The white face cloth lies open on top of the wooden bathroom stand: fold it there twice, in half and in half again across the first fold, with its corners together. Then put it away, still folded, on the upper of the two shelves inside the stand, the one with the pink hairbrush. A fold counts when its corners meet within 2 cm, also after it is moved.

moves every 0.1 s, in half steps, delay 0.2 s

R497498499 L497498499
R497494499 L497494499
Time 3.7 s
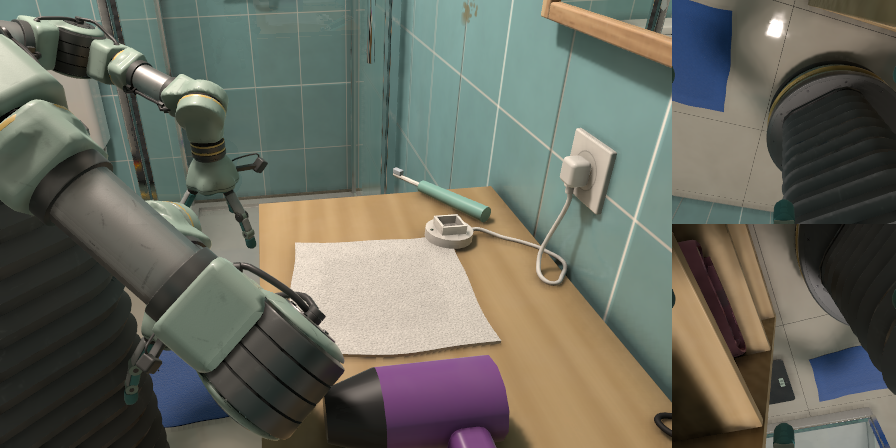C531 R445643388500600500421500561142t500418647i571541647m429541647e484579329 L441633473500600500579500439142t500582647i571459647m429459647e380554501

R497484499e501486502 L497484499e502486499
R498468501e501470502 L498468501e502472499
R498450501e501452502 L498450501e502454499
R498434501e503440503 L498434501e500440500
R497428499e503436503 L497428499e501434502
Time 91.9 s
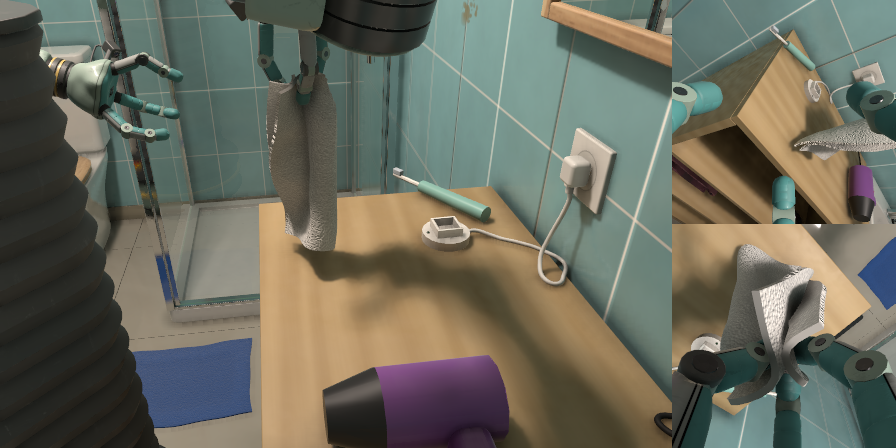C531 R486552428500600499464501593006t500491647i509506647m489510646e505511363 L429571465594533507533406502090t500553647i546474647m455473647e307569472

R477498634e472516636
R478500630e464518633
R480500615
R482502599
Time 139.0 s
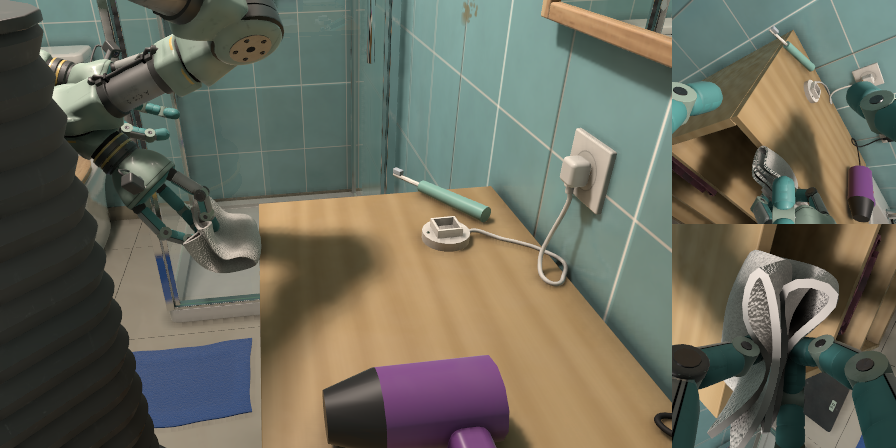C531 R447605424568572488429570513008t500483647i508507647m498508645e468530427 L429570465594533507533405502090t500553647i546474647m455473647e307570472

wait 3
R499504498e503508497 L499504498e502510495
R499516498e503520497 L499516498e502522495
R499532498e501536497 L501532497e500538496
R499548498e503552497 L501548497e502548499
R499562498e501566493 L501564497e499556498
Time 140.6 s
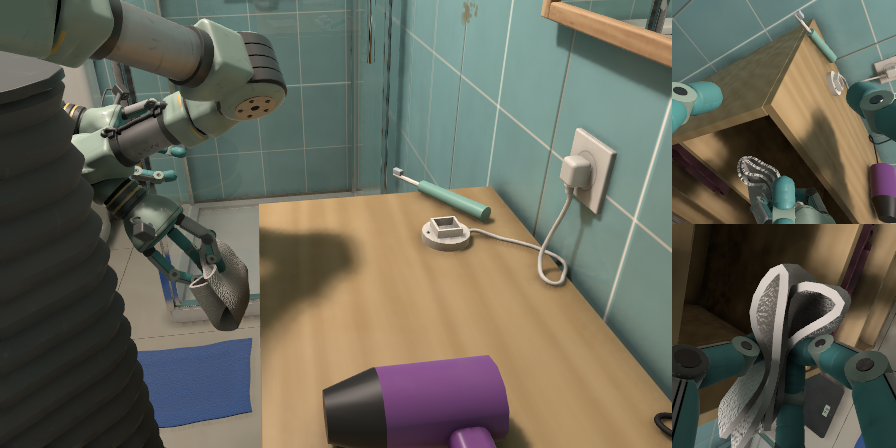C531 R447627424568572488429569513008t500483647i508507646m498508644e468551426 L429592465594533507533405502090t500553647i546474647m455473647e307590470

R499554498e502558499 L501554497e503558503
R499554498e502558499 L501552497e503558503
R499554498e504558498 L499554498e502558504
R499548498e503554501 L499548498e504558505
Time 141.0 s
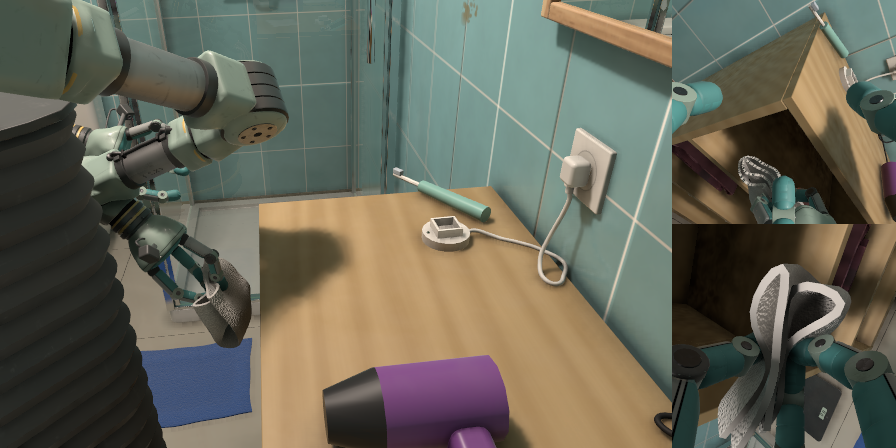C531 R447634424568572488429569513008t500483647i508507646m498508644e468560426 L429600465594533507533405502090t500553647i546474647m455473647e307599470

R499538498e503544503 L499538498e505552507
L499522498e505534507
hold
hold
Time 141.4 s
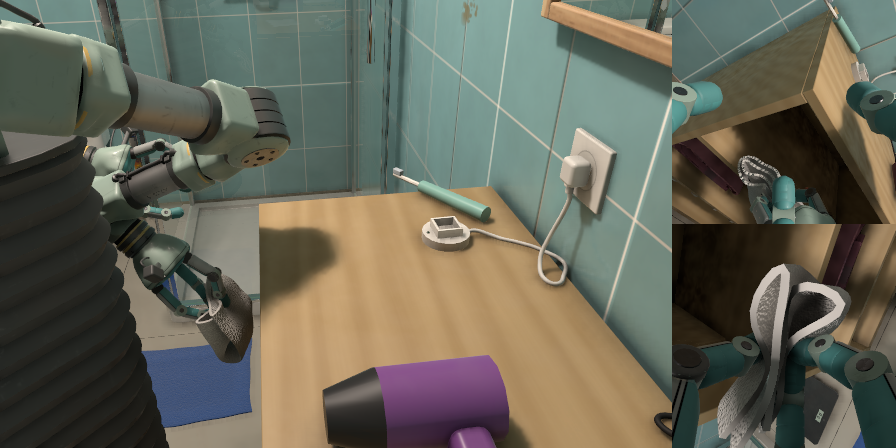C531 R447642424568572488429569513008t500483647i508507646m498508644e468567427 L429607465594533507533405502090t500553647i546474647m455473647e307607471

hold
R522506499499498492500
R546510502497494482500
R577516506496490471500
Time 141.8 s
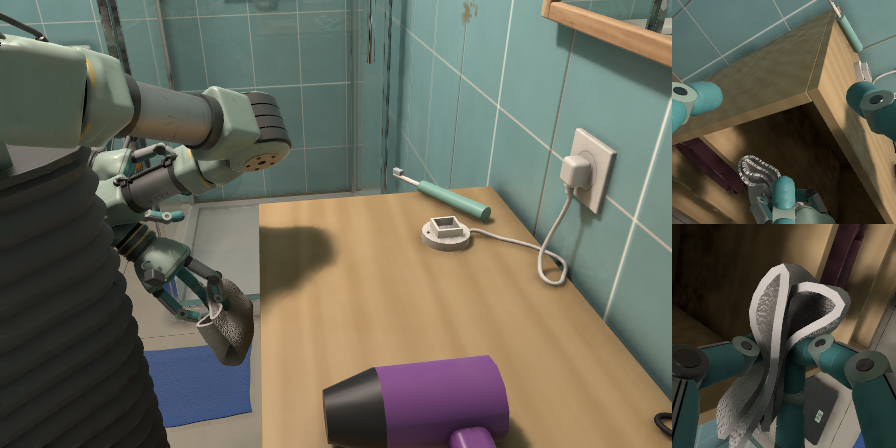C531 R447643424569572488430570513008t500483647i508507646m498508644e468567427 L429608465594533507532405502090t500553647i546474647m455473647e307608471

R599520507495486463500e507514486
R612522508494482457500e507520482
R617524508495482454500e509528474
R620524509498480455500m512487490 L501498497
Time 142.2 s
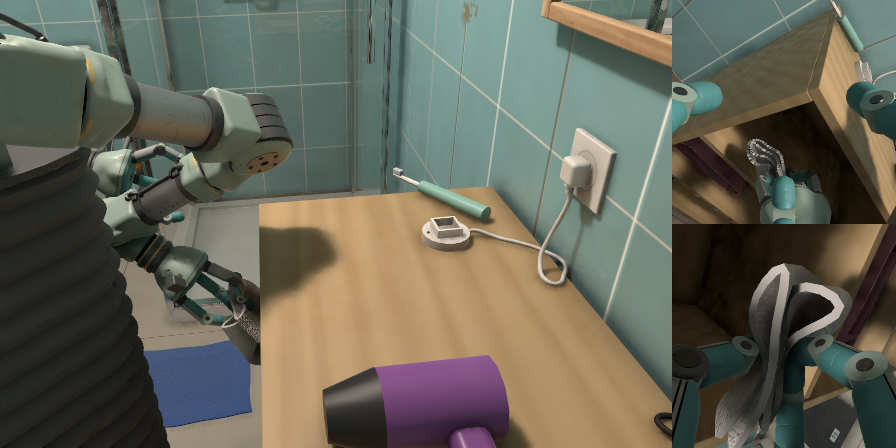C531 R463646426583556491445583506008t500482647i508506646m498507644e469569426 L429608465594533507533405502090t500553647i546474647m455473647e307608471

R618526512500482459500
R614532512498486470500i483489488
R609536510499490483500
R595544507500494496500e548544405
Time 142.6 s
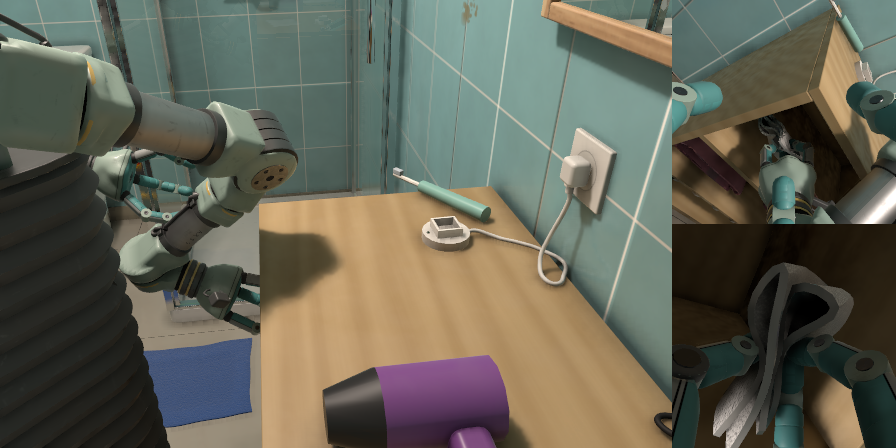C531 R480649428592539498461592501007t500482647i508506646m498507644e471574420 L429608465594533507533405502090t500553647i546474647m455473647e307608471

R579550505501496502500e537544410
R545556502500496509500e518544427
R515558500499498513500e504542444
R500500504501500502500
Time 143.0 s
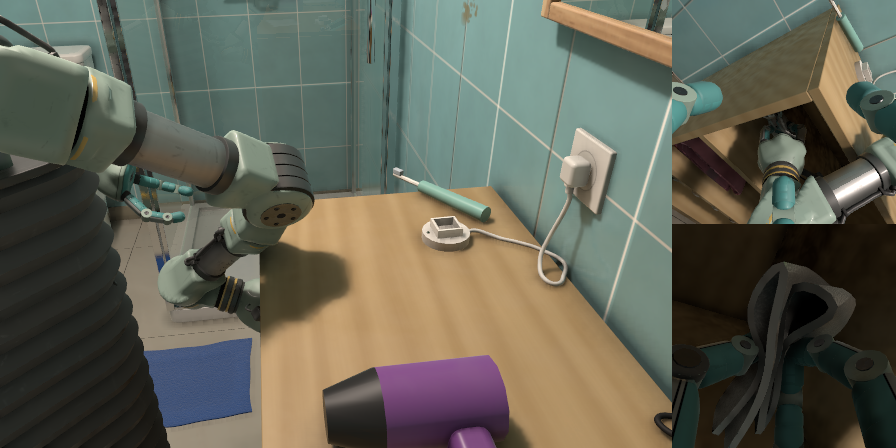C531 R490654429593537500463593500007t500482647i508506646m498507644e477579409 L429608465594532507532405502090t500553647i546474647m455473647e307608471

hold
hold
R500496500
hold
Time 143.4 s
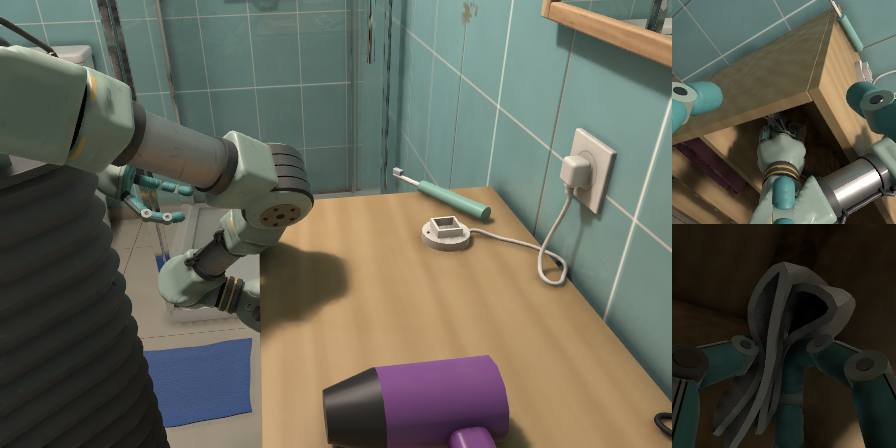C531 R490655429593538500462593500007t500482647i508506646m498507644e477579409 L430608465594533507533405502090t500553647i546474647m455473647e307608471

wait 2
R499498498
R499496498 L499496498
R499488498e497492499 L499486498e501488502
R499472498e497476499 L499472498e501474502
R497460499e497464499 L499458498e503460501
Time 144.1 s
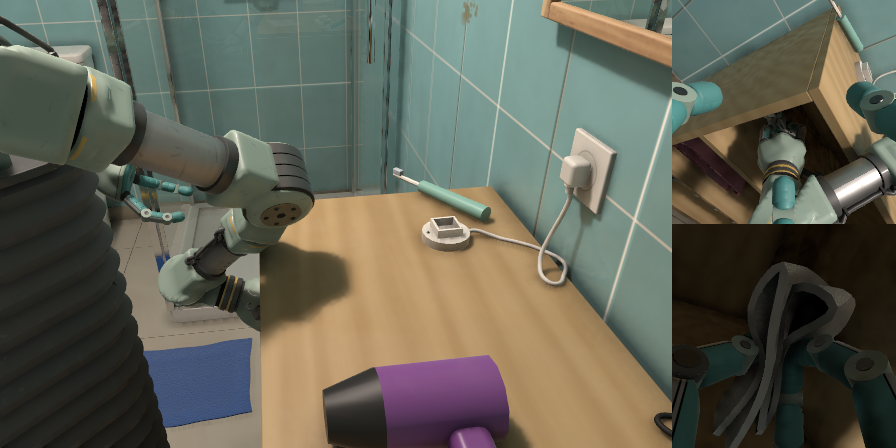C531 R491654430593538500462593500007t500482647i508506646m498507644e477579409 L429608465594533507533406502090t500553647i546474647m455473647e307607471

R497458497e497462499 L499460498e503460501
L499472498e503472501
Le501486502
hold
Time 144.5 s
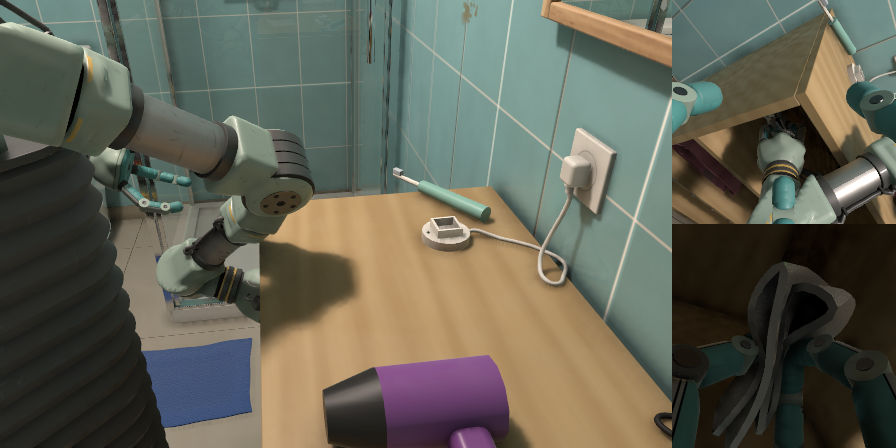C531 R490649430593538500462593500007t500482647i508506646m498507644e477573409 L430602465594533507533405502090t500553647i546474647m455473647e307602471

hold
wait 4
R499498498 L499494498
Re493498499 L499486498e502486504
Re487494499 L499476498e502476504
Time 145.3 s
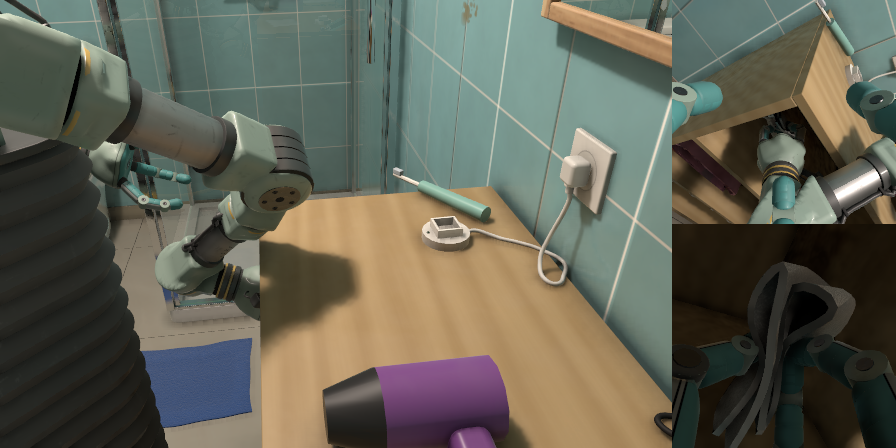C531 R490649430593538500462593500007t500482647i508506646m498507644e477573409 L430602465594533507533405502090t500553647i546474647m455473647e307601471

Re480490498 L499464498e501464502
Re475486498 L499458498e501456502
Re471484497 L499452498e501450502
Re467482499 L499446498e501446502
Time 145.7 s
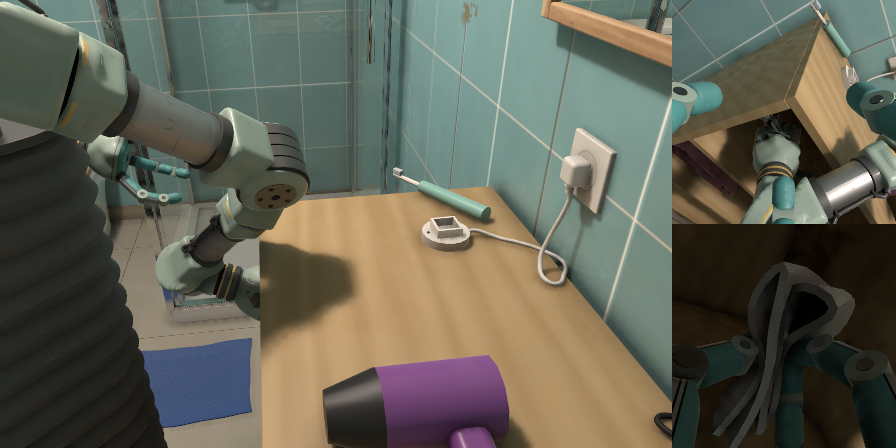C531 R491648430593537500463593500007t500482647i508506646m498507644e475572409 L430597465594533507533405502090t500553647i546474647m455473647e307597471

Re464480498 L499444498e501444502
Re462480499 L499444498e501444502
Re464480498 L499446498e501448502
Re465482500 L499452498e501452502
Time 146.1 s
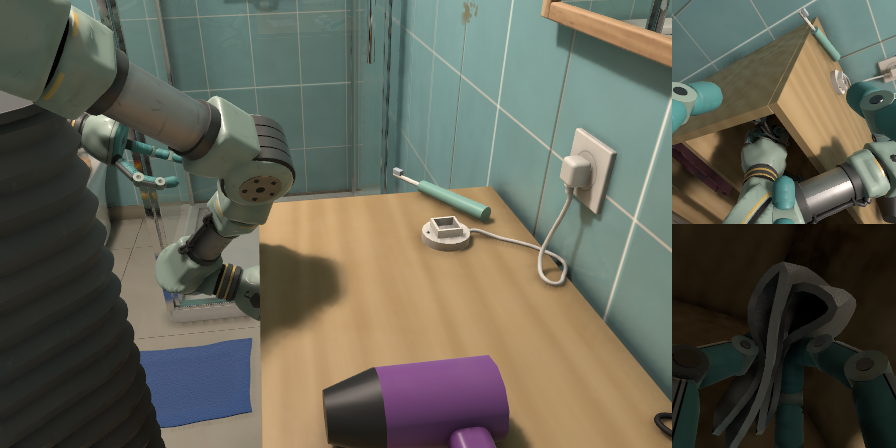C531 R491648430593537500463593500007t500482647i508506646m498507644e470569408 L430589465594533507533405502090t500553647i546474647m455473647e307589471

Re471486499 L499458498e501460502
R499496498 L499468498e501470502
Le503482501
L499488498
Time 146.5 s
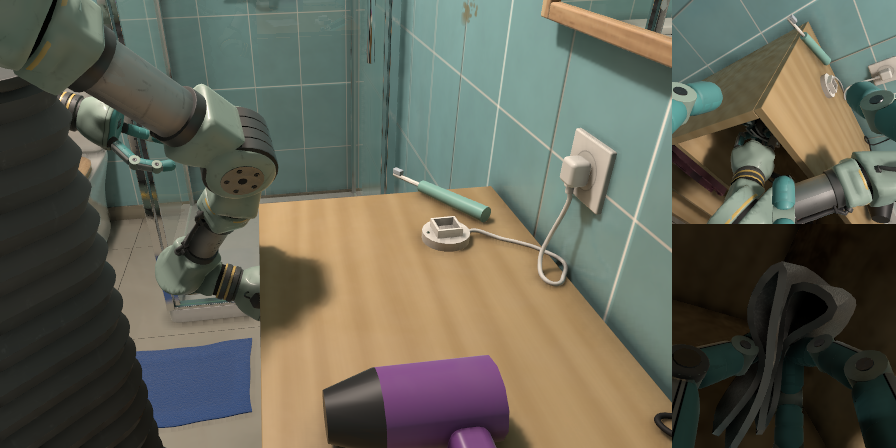C531 R490649430593537500463593500007t500482647i508506646m498507644e465566408 L430583465594533507533405502090t500553647i546474647m455473647e307582471

hold
hold
hold
hold
hold
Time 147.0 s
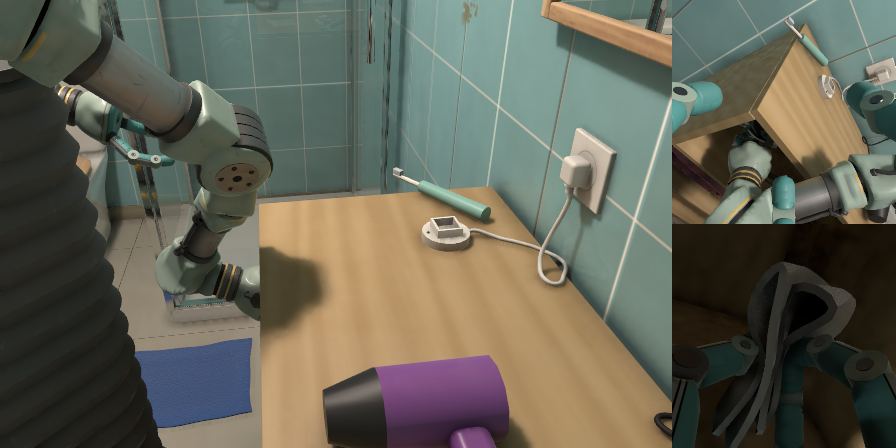C531 R490649430593538500462593500007t500482647i508506646m498507644e464566408 L430582465594533507533405502090t500553647i546474647m455473647e307581471

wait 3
R502510499500498500500e494510492
R504526498500496504500e492520482
R506546498500492509500e490526472
R505558496500492515500e491526469
R502562495499492518500e489526470
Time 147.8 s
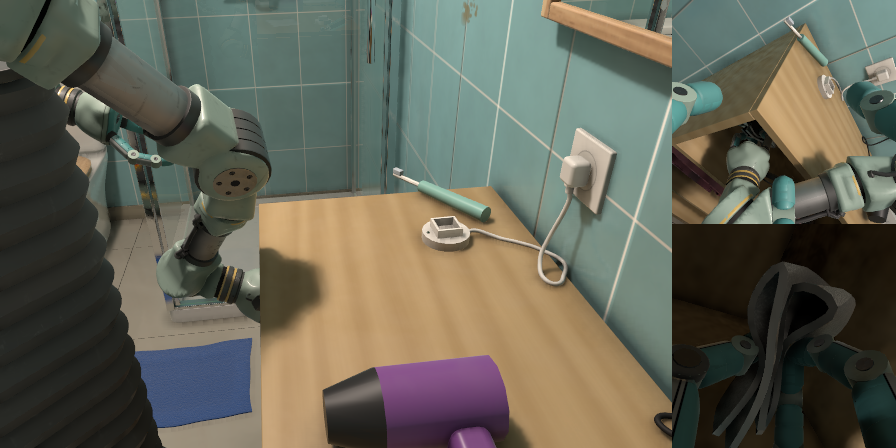C531 R491652430592539501461592500007t500482647i508506646m498507644e463568406 L430582465594533507533405502090t500553647i546474647m455473647e307581471

R496560495499494518500e485526471
R489556496499494518500e482528473
R483552496500494515500e477528473
R481546495499496513500e478526475
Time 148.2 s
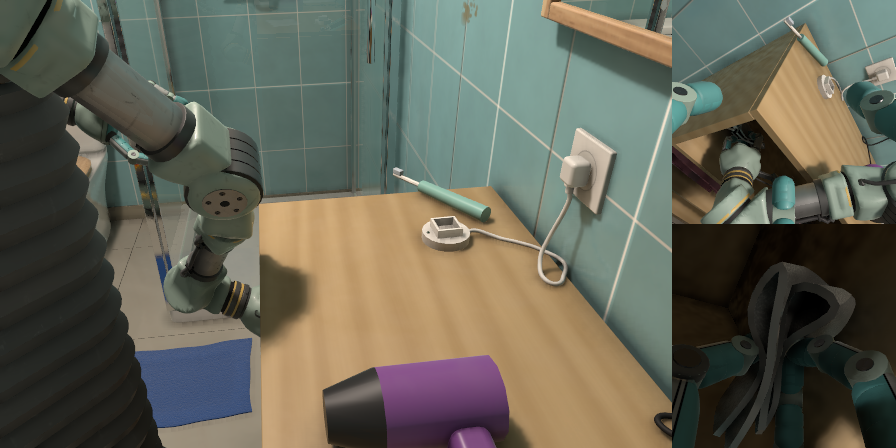C531 R491662429588547504453588498007t500482647i508506646m497507644e461572401 L430582465594533507533405502090t500553647i546474647m455473647e307581471

R479540496499496513500e478526475
R479534496500496511500e480522480
R481526497500496509500e484516483
R488518497
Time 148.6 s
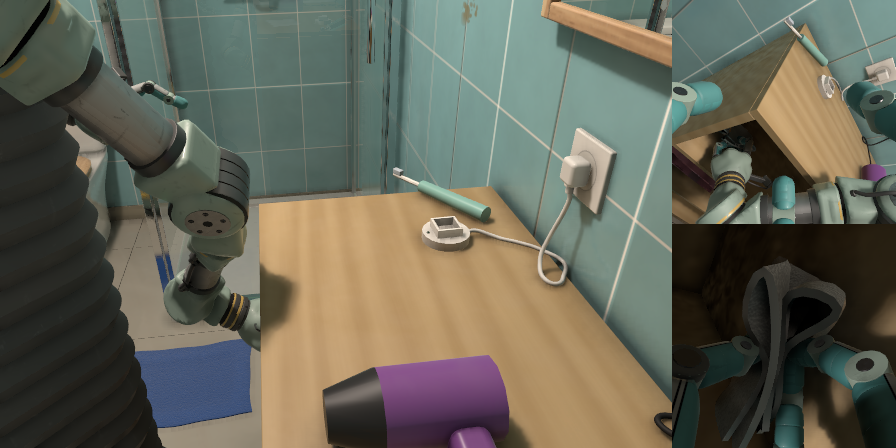C531 R488669429584553506447585496007t500483647i508506646m497507645e458576397 L430582465594533507533405502090t500553647i546474647m455473647e307581471

R492508497500498504500
hold
R499498498
hold
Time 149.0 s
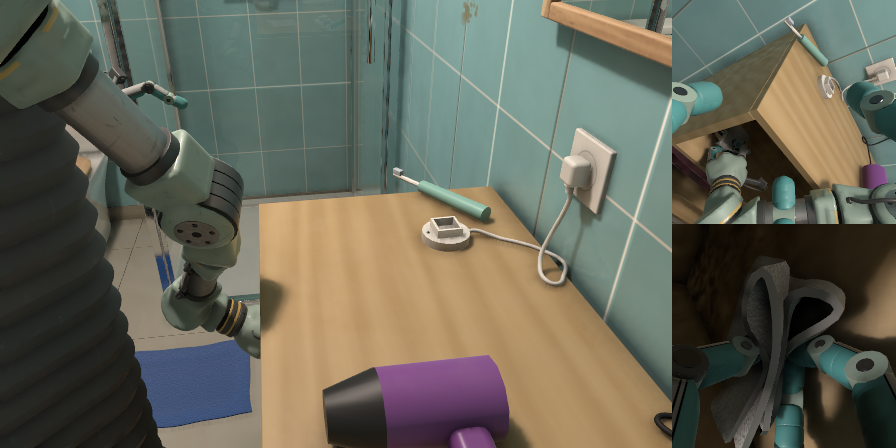C531 R486672429583555507445583495007t500483647i508507646m497507645e456578396 L430582465594533507533405502090t500553647i546474647m455473647e307581471

hold
Rt500515493i486490490m511490491
Rt500504497i498497496m498497498
R499496498t500492499i513505500m483506501
Rt500488500i518508501m478509502
Rt500488500i519508501m476507502
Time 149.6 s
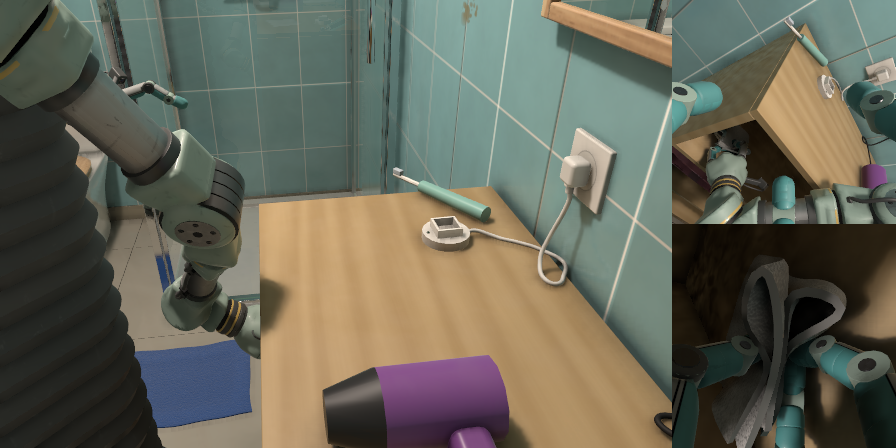C531 R486672429583556507445583495014t500480646i510508645m494509644e457578396 L430582465594533507533405502090t500553647i546474647m455473647e307581471

Rt500493500i511505501
Rt500498500i504502500m495500500
Rt500501500i499500500m501499500
Ri499499500
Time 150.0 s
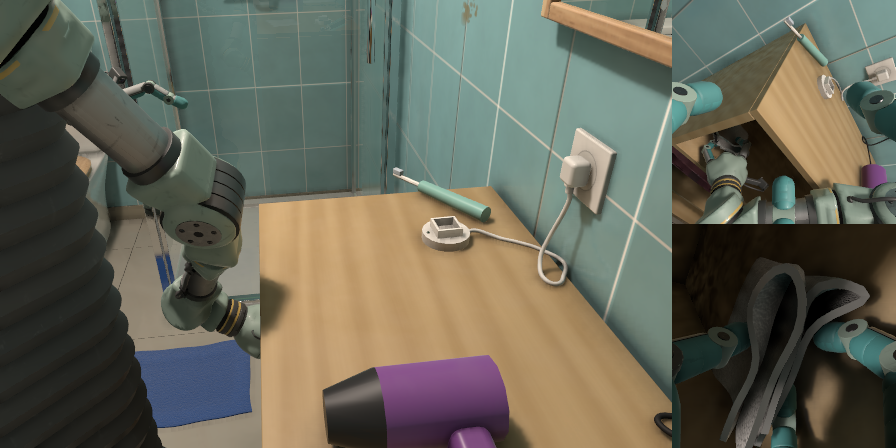C531 R486672429583556507444583495046t500469647i527516646m473516646e457578396 L430582465594533507533405502090t500553647i546474647m455473647e307581471

hold
R499496498
hold
R497494499
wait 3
R499496498
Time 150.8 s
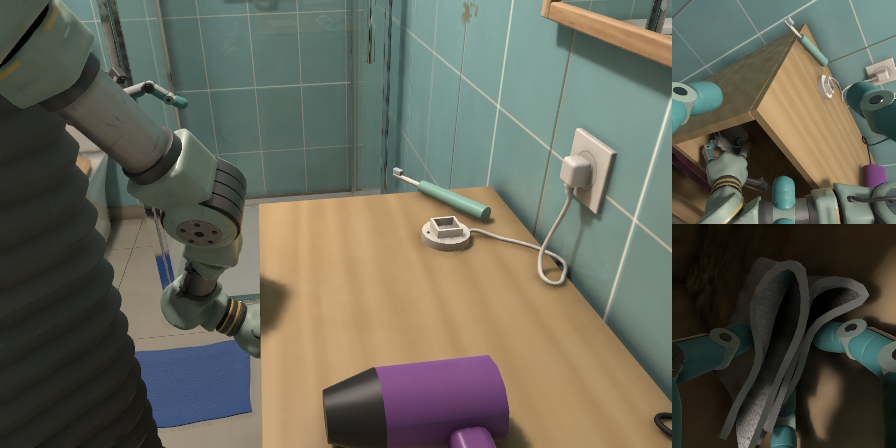C531 R486671429583556507444583495044t500470646i526515646m474515646e457578396 L430582465594533507533405502090t500553647i546474647m455473647e307581471

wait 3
R497496499t500491500i508505500m492505500
R495494498
R492492497
R488492497
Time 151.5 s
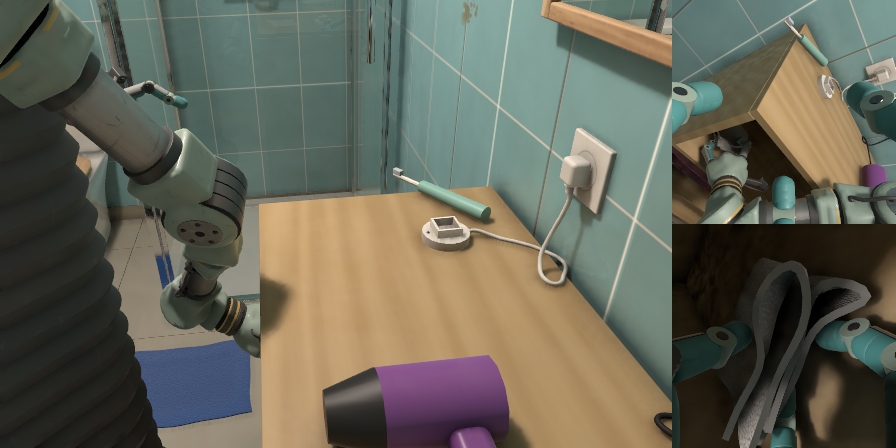C531 R486671429583556507444583495057t500463647i531518647m469518646e457577396 L430582465594533507533405502090t500553647i546474647m455473647e307581471

R479492496
R467494495
R453496492
R444496492
